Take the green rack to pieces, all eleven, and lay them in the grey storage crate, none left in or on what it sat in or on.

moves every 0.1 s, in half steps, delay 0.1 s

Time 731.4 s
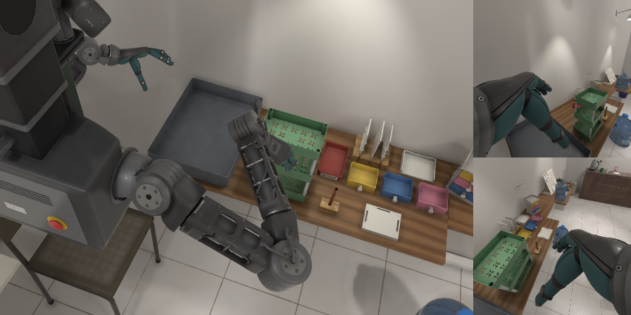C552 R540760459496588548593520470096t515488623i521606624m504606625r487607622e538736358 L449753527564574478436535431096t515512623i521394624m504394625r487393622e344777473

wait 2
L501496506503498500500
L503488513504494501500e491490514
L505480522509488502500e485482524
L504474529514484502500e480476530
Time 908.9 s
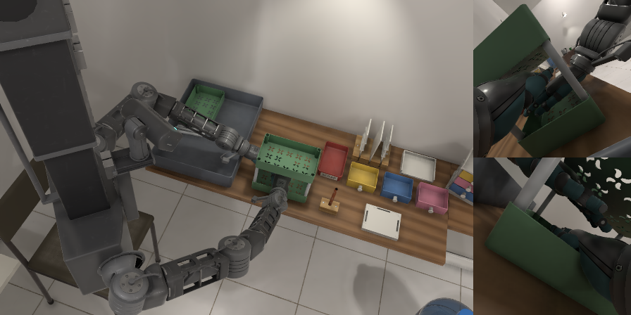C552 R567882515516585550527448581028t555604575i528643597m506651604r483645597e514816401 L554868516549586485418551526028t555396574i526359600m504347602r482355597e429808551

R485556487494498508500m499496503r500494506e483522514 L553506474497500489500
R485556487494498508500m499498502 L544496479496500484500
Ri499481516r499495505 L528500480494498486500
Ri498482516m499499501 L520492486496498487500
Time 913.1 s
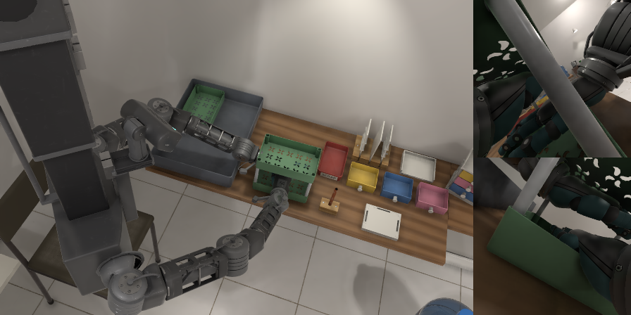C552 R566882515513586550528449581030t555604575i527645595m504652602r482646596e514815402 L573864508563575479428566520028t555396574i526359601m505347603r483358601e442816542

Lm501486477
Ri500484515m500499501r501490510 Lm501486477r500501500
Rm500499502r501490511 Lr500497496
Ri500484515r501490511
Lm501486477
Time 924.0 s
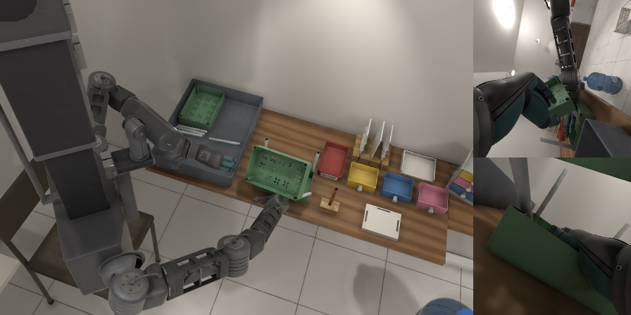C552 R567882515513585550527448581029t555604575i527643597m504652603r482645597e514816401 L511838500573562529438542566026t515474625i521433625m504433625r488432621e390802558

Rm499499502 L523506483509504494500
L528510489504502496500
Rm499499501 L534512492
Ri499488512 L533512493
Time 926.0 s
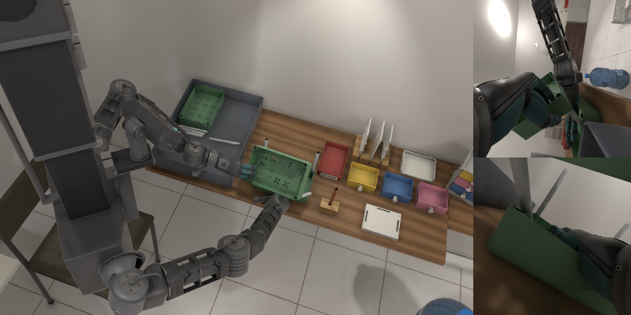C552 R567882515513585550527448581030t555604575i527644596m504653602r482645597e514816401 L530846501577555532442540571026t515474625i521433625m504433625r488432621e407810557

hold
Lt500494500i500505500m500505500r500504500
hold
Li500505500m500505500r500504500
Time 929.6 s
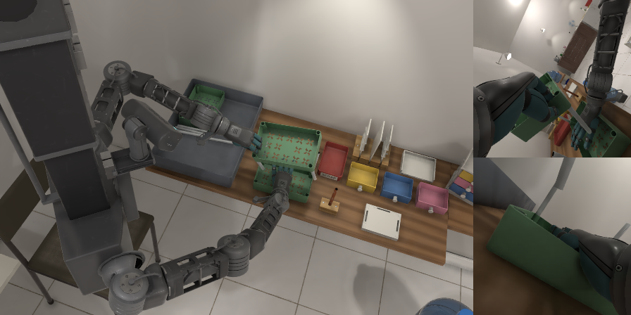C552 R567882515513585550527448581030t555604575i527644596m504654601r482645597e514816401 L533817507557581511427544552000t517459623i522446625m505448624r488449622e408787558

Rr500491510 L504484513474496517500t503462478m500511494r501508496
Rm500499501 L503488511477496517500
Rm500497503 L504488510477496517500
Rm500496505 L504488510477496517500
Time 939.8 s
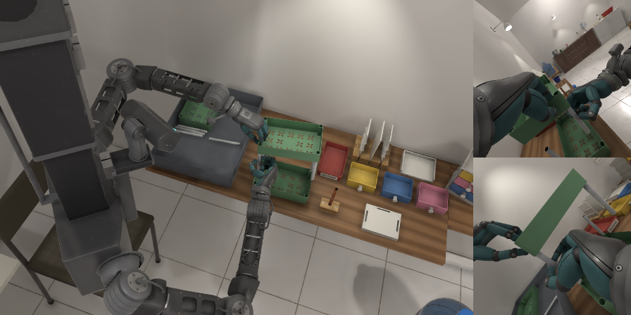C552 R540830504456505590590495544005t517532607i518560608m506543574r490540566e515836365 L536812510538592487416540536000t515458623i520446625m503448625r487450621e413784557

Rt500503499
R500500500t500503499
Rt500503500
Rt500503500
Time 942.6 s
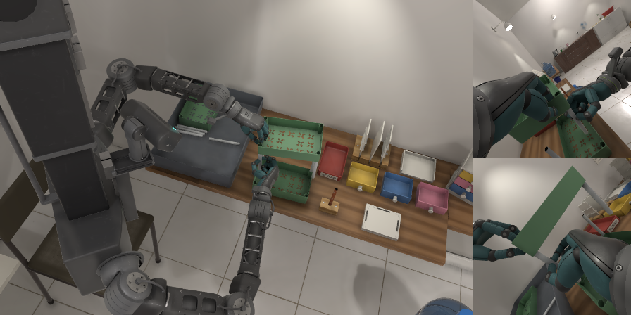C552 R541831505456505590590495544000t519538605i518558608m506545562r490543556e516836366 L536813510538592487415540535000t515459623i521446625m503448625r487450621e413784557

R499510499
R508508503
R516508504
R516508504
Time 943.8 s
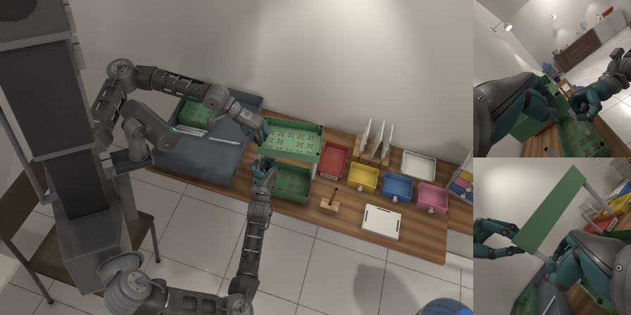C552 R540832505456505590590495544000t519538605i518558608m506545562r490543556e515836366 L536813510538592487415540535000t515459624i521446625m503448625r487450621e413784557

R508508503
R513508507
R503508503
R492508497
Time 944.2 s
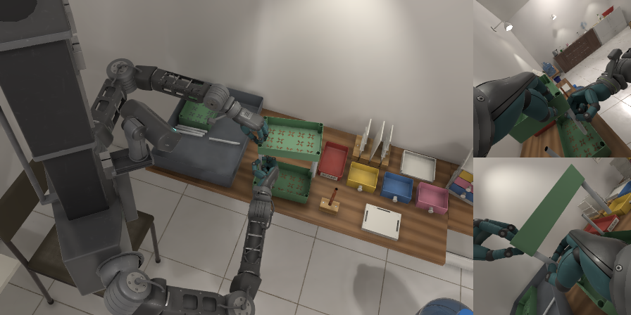C552 R541832506456504590590495544000t519538605i518558608m506545562r490543556e516835367 L536813511538592487415540535000t514459623i521446625m503448624r487450621e413784557

R483510494
R484508493
R496508499
R510508504t498512493i503486490
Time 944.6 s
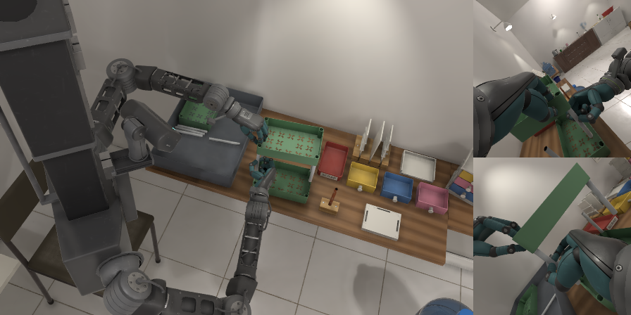C552 R539832505456505590590495544000t519538605i518558608m506545562r490543556e514838366 L536813510538592487415540535000t514459624i521446625m503448625r487450621e413784557

R515508507
R515508507
R504508501
R492508494
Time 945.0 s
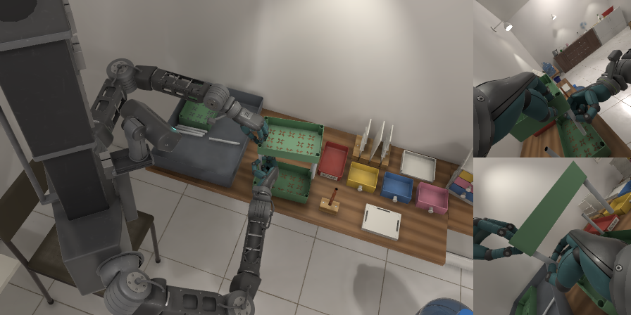C552 R542832506456504590590495544000t518538605i520558608m506545562r490543556e516835367 L536813510538592487415540535000t514459624i521446625m503448625r487450621e413784557

R483508491
R484508493 L499496501
R496508499
R510508504
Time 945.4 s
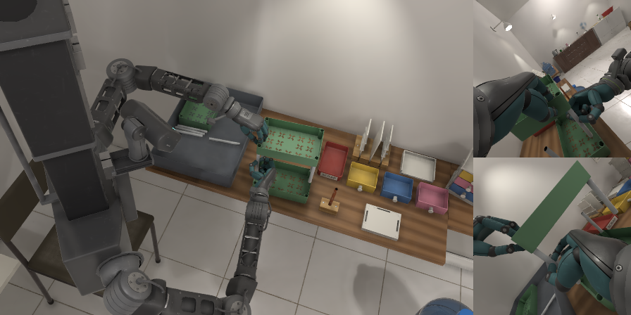C552 R539833505456505590590495544000t519538605i520558607m506545562r490543556e514838366 L536813510538592487415540535000t514459624i521446625m503448625r487449621e413784557

R515508507
R514508506
R503508500
R493508496
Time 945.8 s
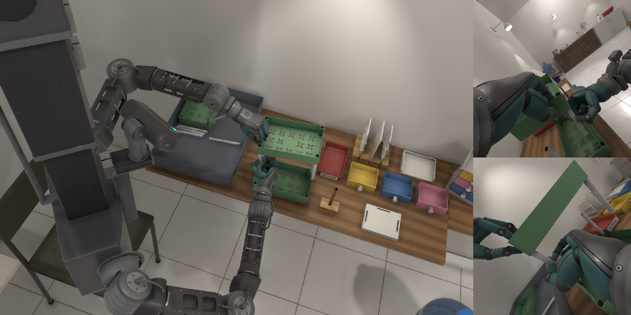C552 R541833506456504590590495544000t518538605i520558607m506545562r490543556e516835367 L536813511538592487415540535000t514459624i521446625m503448625r487449621e413784557

R492508494
hold
Rt500512494
hold
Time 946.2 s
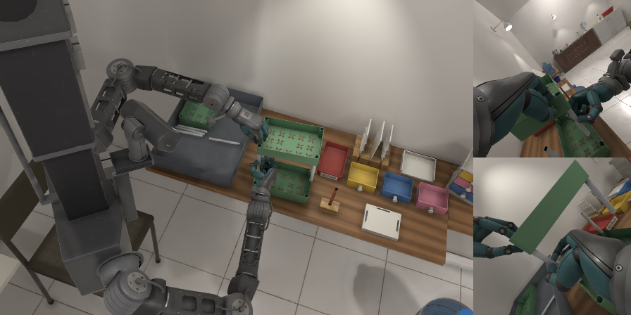C552 R540833506456505590590495544000t518538605i520558607m506545562r490543556e515837367 L536813510538592487415540535000t514459624i521446625m503448625r487449621e413784557

Lt500463478r502507496
hold
hold
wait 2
R507508504 Lr501506497
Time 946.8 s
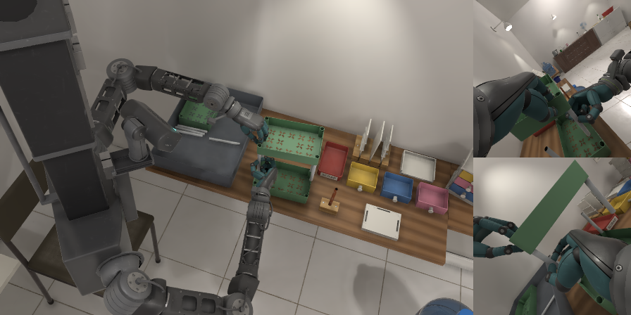C552 R540833506456505590590495544000t518538605i520558607m506545562r490543556e515837367 L536813510538592487415540535000t514459624i521446625m503448625r488449621e413784557

R513508507
R507508504
R493508499
R483508494
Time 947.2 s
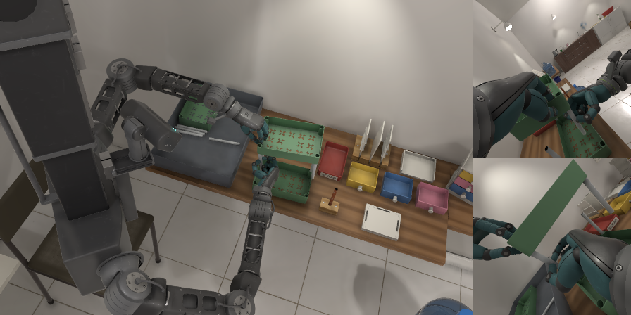C552 R542833507456504590590495544000t518538605i520558607m506545562r490543556e516834367 L536813511538592487415540535000t514459624i521446625m503448625r488449621e413784557

R482508493
R496508499
R510508504
R515506507
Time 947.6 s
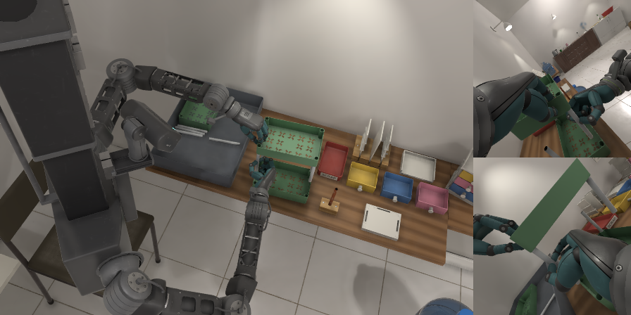C552 R539834506456505590590495544000t519538605i520558607m506545562r490543556e514838367 L536813510538592487415540535000t514459624i521446625m503448625r488449621e413784557

R515506507
R504508501
R492508494
R485510493
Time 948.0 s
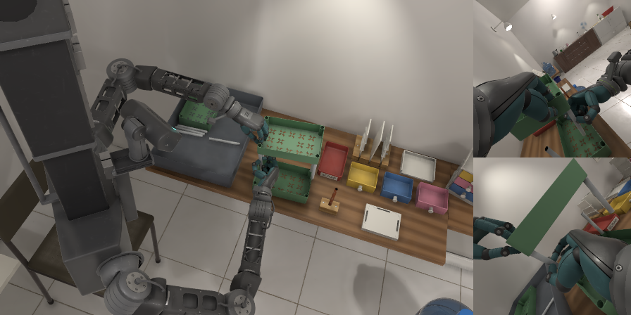C552 R542833507456504590590495544000t518538605i520558607m506545562r490543556e516834368 L536813511538592487415540535000t514459623i521446625m503448625r488449621e413784557

R485508493 Lt501463478r500506497
R496508499
R507508504
hold
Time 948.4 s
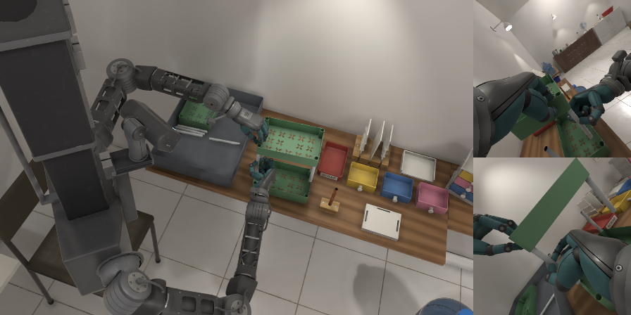C552 R539834505456505590590495544000t518538605i520558607m506545562r490543556e514838367 L536813510538592487415540535000t514459624i521446625m503448625r487449621e413784557

R504506501
hold
hold
hold
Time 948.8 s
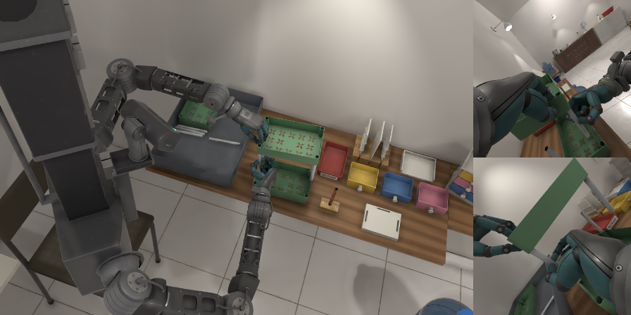C552 R540834506456504590590495544000t518538605i520558607m506545562r490543556e515836367 L536813511538592487415540535000t514459624i521446625m503448625r487449621e413784557

hold
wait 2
R503508503
R508508506
Rt501512495i502485490
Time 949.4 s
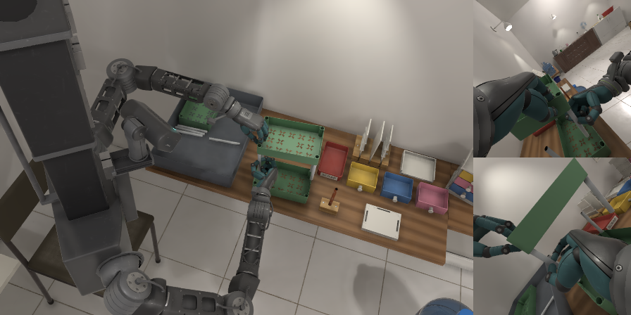C552 R541834506456504590590495544000t518537605i520558607m506545562r490543556e515836367 L536813511538592487415540535000t514459624i521446625m503448625r487449621e413784557

R496508499
R484510496
R482510493
hold
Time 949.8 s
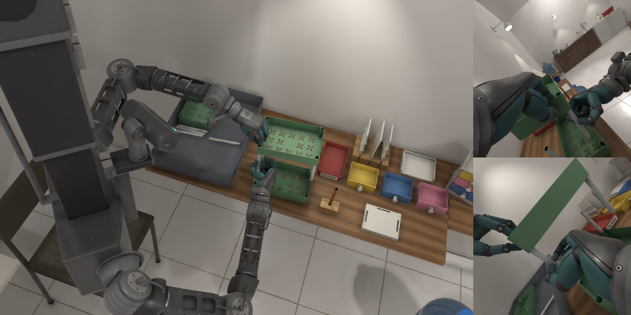C552 R540835506456505590590495544000t518537606i519558608m506545562r490543556e515837367 L536813511538592487415540535000t514459624i521446625m503448625r487449621e413784557

R504508501
R513508507
R517508509 Lt502463478i498528484
hold
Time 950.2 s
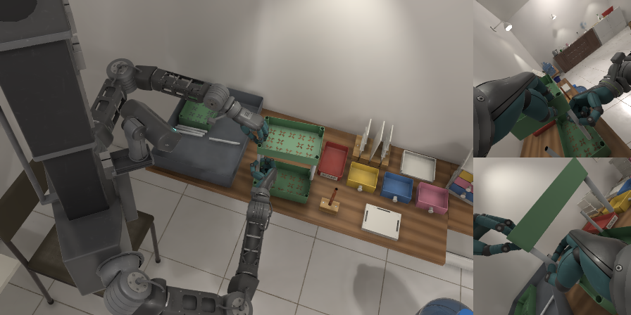C552 R541835507456504590590495544000t519537606i519557607m506545562r490543556e515837367 L536813511538592487415540535000t514459623i521446625m503448625r487449621e413784557

R496506499
R486508494
R482502493
R490504496
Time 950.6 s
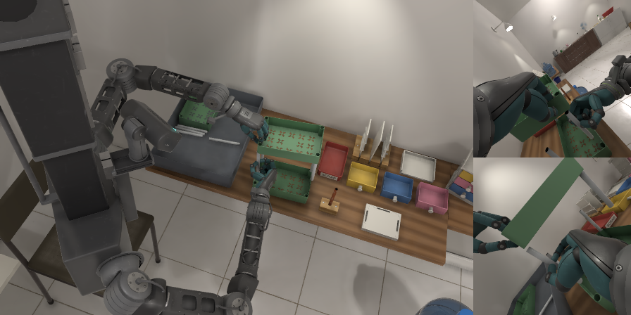C552 R540836506456505590590495544000t518537606i519558608m506545562r490543556e515837367 L536812510538591486416540535000t514459623i520446625m503448625r487449621e413784557

R506504503
R511504506
hold
hold
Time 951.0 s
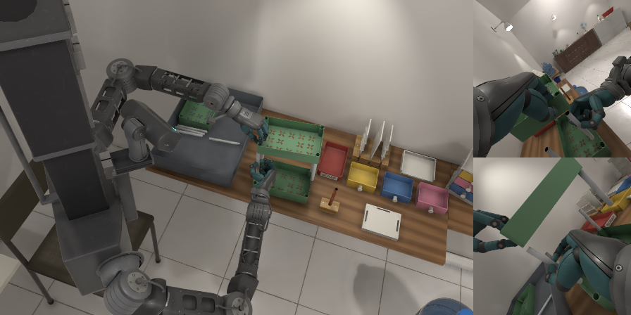C552 R540837506456505590590495544000t518537606i519558608m506545562r490543556e515837367 L536812511538592486416540535000t514459623i520446625m503448625r487449621e412784557

hold
hold
hold
hold
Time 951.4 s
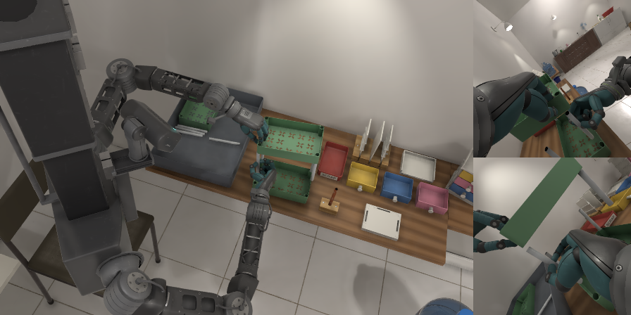C552 R540837506456505590590495544000t518537606i519558608m506545562r490543556e515837367 L536812510538592486415540535000t514459623i520446625m503448625r487449621e413784557

hold
R494500491499498496500
R486502480496496490500
R476502464492494480500
R464504452487492473500
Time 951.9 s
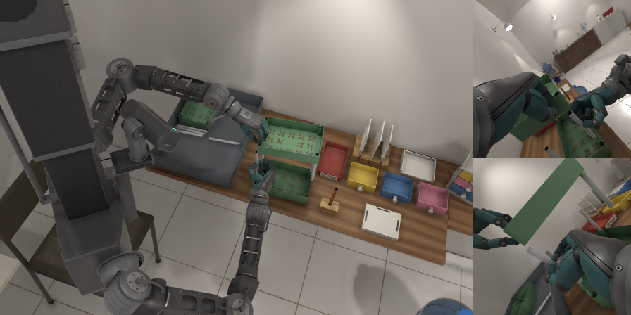C552 R539837505455508589589493545000t518537606i519558608m506545562r490543556e515836365 L536812511538592486415540535000t514459623i520446625m503448625r487449621e413784557

R455502452485492470500
R454502461485492470500
R453502478486490469500
R455500497485490467500
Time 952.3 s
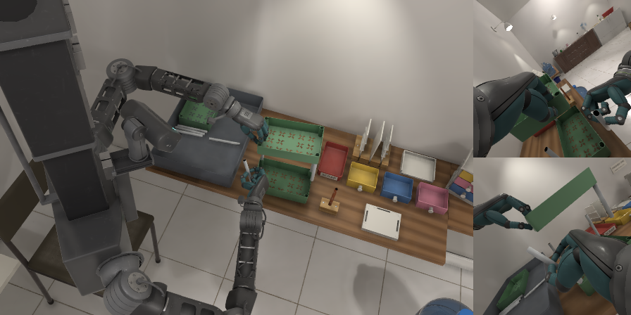C552 R529838495454527585583480551000t518537606i519558608m506545562r490543556e515837355 L536812510538592486416540535000t514459623i520446625m503448625r487449621e413784557

R455496517485490467500
R454496531485490467500
R454498536485488467500
R454498536485490467500t501514493i503487491e517472543
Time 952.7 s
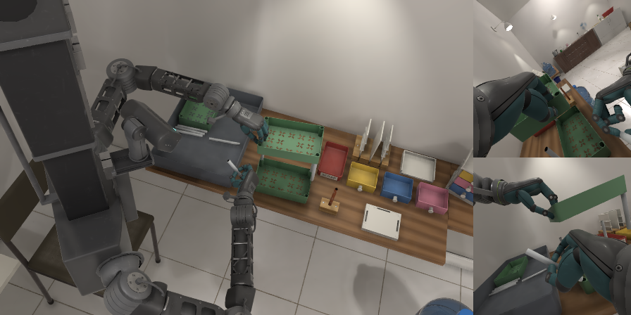C552 R519839497457547577573467560000t518537607i519556607m506545562r490543556e516835357 L536812510538592486415540535000t514459623i520446625m503448625r487449621e413784557

R454498536485490467500t502516490i502488494e514474548
R454498539485490467500t502513492e509476552
R460500542485492467500t499502501i499500504m500499512r500497510e508472557
R477502528490494479500t500498501i499502502e505480537
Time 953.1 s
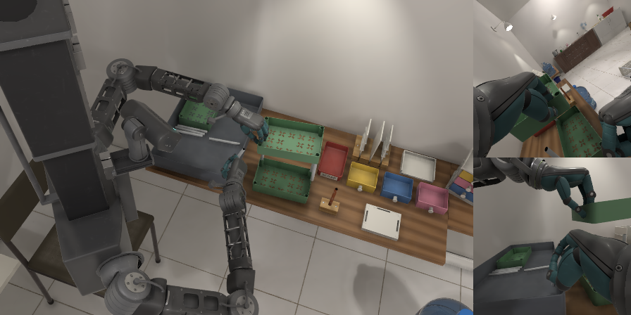C552 R510839505465565567558459570000t518542604i520552605m506545562r490543556e519829367 L536812510538592486415540535000t514459623i520446625m503448625r487449621e413784557

R493502510496498493500t501505498i500496499m500500507r500499506
Rt502513492i502489493m500501498r500501498
Rt502515491i502487493m500500497r500500497
Rt501509495i501491496m500500497r500500497
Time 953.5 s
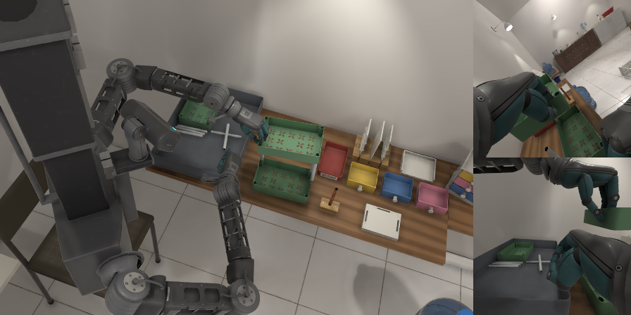C552 R507840509470572563553457573000t518542606i520552607m506544571r490541563e519827372 L536812510538592486415540535000t514459623i520446625m503448625r487449621e413784557

Rt501504497i501496498m500500497r500500497
Rt500500499i499500500m500500497
Rm500500497r500501497
Ri499500500r500501499
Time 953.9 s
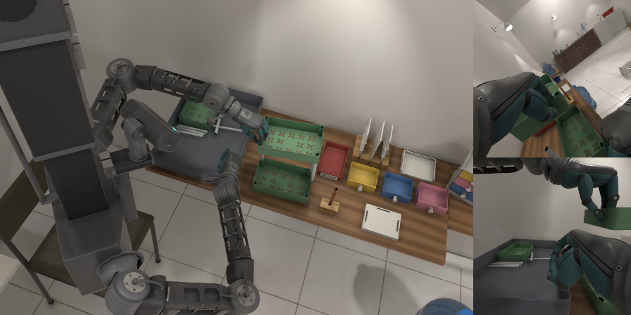C552 R507840509470572563553457573000t517541606i521552607m506544568r490541560e519827372 L536812511538592486415540535000t514459623i520446625m503448625r487449621e413784557

Rm500500499r500501500
Rm500500501r500500501
Rr500500501
Rm500500502r500500501
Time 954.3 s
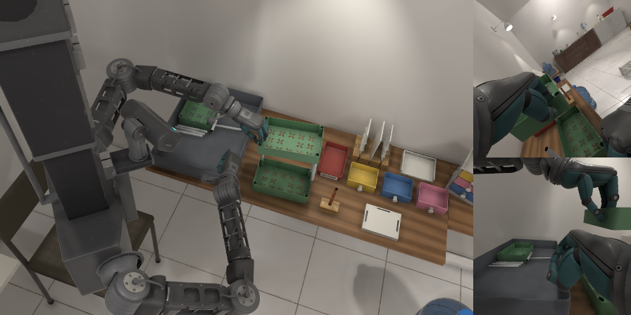C552 R507840509470572563553457573000t517541606i519553607m506544566r490542559e519827372 L536812511538592486415540535000t514459623i520446625m503448625r487449621e413784557

hold
hold
hold
R506502497503504503500r500499501 L491500508
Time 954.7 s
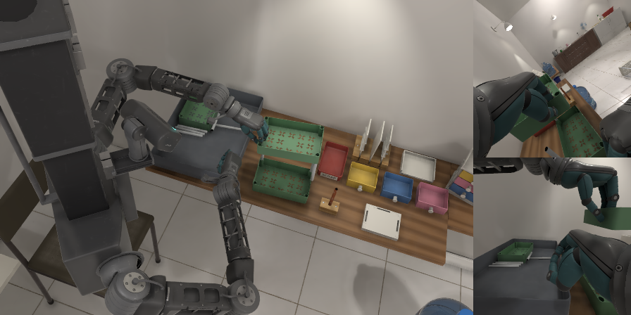C552 R507840509470572563553457573000t517541606i519553607m506544568r490542560e519827372 L536812511538592486415540535000t514459623i520446625m503448625r487449621e413784557

R511502492506508509500t500496500i499505500m500500502r500499503 L481502518500500500500
R519506485510512516500t500489502i498512501r500499505 L466508534499502501500
R526506480513516521500t500486502i498515501m500500502r500499505 L452510548497504503500
R531510475515520524500t500488502m500500502 L443512556499504504500
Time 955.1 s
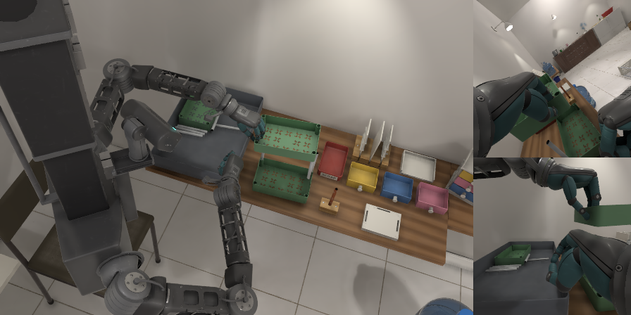C552 R510841506469566569561458567003t517534607i518561608m506544570r490541564e516835368 L530813516537592485415540536000t514458623i520446625m503448625r487449621e405787558

R533508476517522526500t500494500m500500505 L440510559499502504500
R535508482518522527500t500498499m500500504 L439512560499502504500
R540508489517522526500 L439512560499504504500
R545508495515522524500i500499499 L440512559497504503500
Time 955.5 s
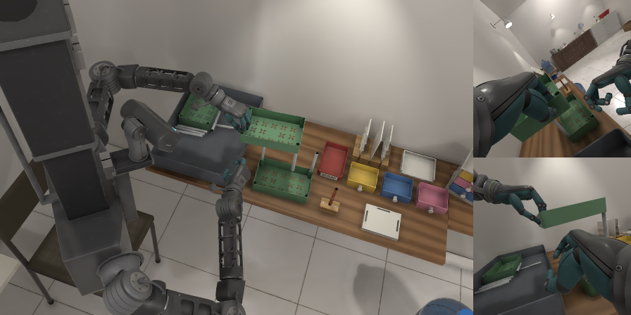C552 R517842502470552579576464553015t517526607i517569608m506544574r490540566e509845364 L519816527534593484415538537000t514458623i520446625m503448625r487449621e394790559

R548504503515522524500 L443512559497502503500
R552502510515520524500 L450514552499502504500
R555502519515520521500t500501500e469526534 L457520542499502504500
R559502523515520521500e471522542 L470524529
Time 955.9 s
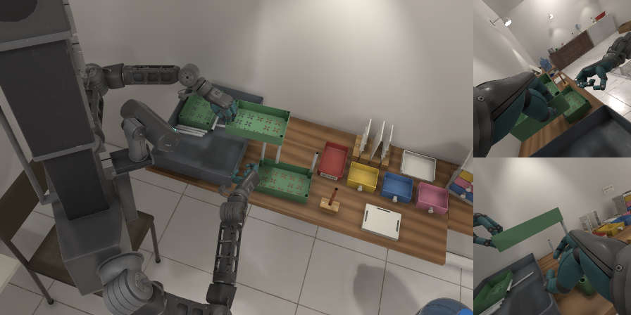C552 R527843503475538589589474537015t517526607i517568607m506544574r490540566e500855366 L506818539531593482415536538000t514458623i520446625m503448625r487449621e383793558

R559500526514518523500e469520548 L481526521
R558502525514518523500e467518552 L487530513
R558500524514520520500e467514555 L491532508
R556500523514520520500 L494526506
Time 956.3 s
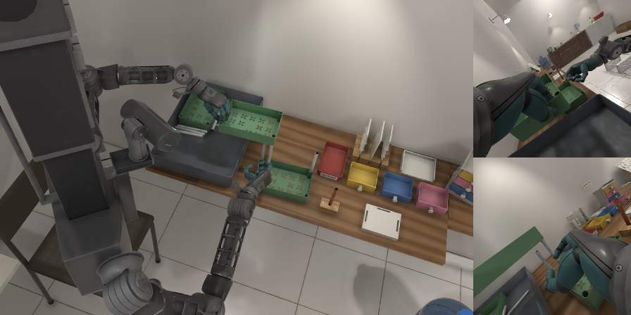C552 R540843508482524595597486521014t517526607i517568607m506544574r490540566e494859376 L501824544530593481415535538000t514458623i520446625m503448625r487449621e378794557

R552500522511518520500 L497516503
R539500517508512514500 L499508501
R525498512506508509500
R513498504
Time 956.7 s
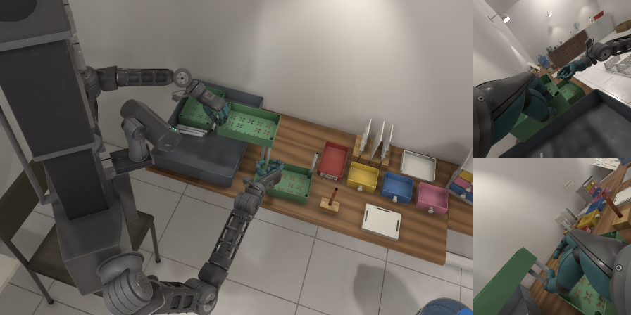C552 R551843512491514599600498509014t517526607i517568607m506544574r490540566e489860386 L500829545530594481415535538000t514458623i520446625m503448625r487449621e377795556

R504500501501502501500
hold
hold
hold
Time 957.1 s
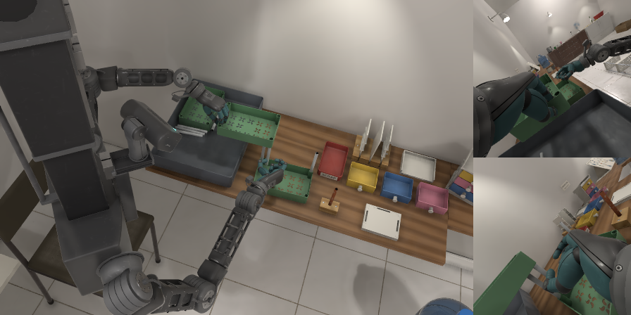C552 R553843513493512599600500507014t517526607i517568607m506544574r490540566e488859388 L500829545530594481415535538000t514458623i520446625m503448625r487449621e377795556

hold
L501498501t503464479
L506496503
L507496501
hold
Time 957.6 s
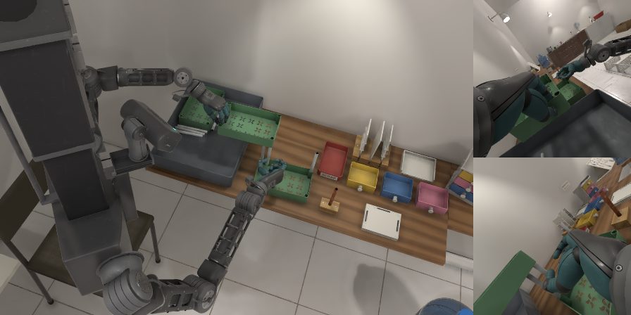C552 R553843513493512599600500507014t517526607i517568607m506544574r490540566e488859388 L501828545530593481415535538000t515459623i520446625m503448625r487449621e378795557

hold
hold
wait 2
R499502507 L499500501
R496506513e504494507 L499502501
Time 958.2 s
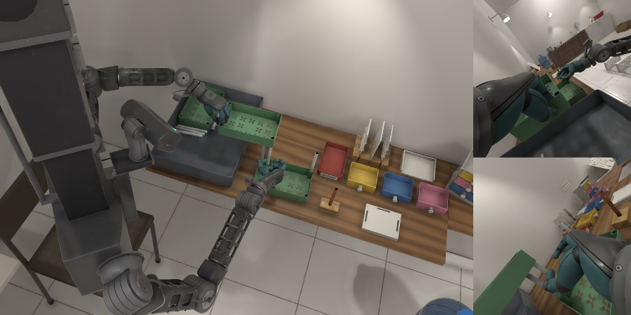C552 R553843513493512599600500507014t517526607i517568607m506544574r490540566e488859388 L501828545530593481415535538000t515459623i520446625m503448625r487449621e378795557

R494510523e507490510 L497506500500502500500
R497514528e507488518 L496508499
R497512531e505486520 L496506499
R496508530e507486518 L497504500
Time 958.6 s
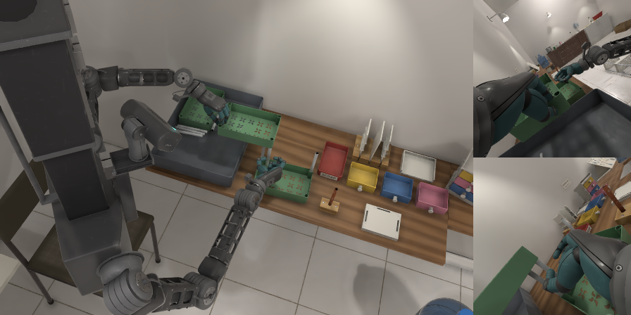C552 R552846518493512599600500507014t517526607i517568607m506544574r490540566e489857392 L501829545530594481415535539000t515459623i520446625m503448625r487449621e378795557

R496506527e504488518
R498504521e503490517
R498502516e504490513
R500502511e504492507
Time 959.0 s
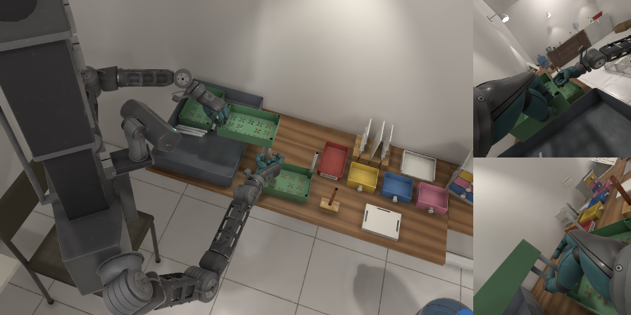C552 R552847523493512599600500507014t517526607i517568607m506544574r490540566e490854396 L500830545530594481415535539000t515459623i520446625m503448625r487449621e378795557

R500500506e503496503
hold
hold
hold
R504500501
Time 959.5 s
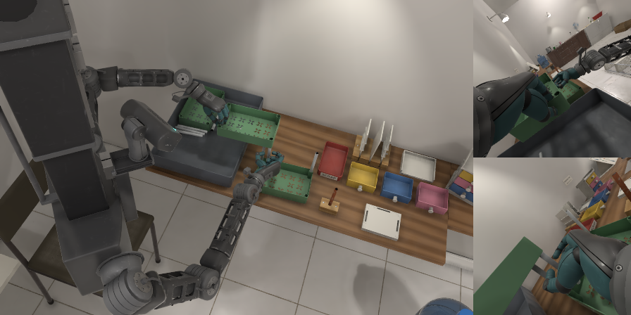C552 R552847524493512599600500507014t517526607i517568607m506544574r490540566e491854396 L500830545530594481415535539000t515459623i520446625m503448625r487449621e378795557

R506500503t500504500i500495501e508492500
Re508494500
Rt500504500i500495500
R500500500i501494500
